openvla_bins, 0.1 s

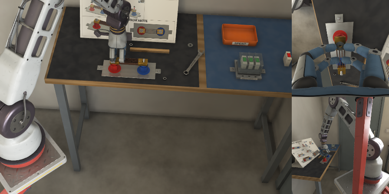R -109 -159 1617, -3 62 78, 8 -78 62, 15, tips 18 -16 131, 18 15 130, -18 10 128, -18 -10 128. Base. Camera 2095, 3 -62 -78

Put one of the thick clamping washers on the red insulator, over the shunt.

128 129 129 128 128 128 1 128 128 128 128 128 128 128 128 128 128 128 128 128 128 128
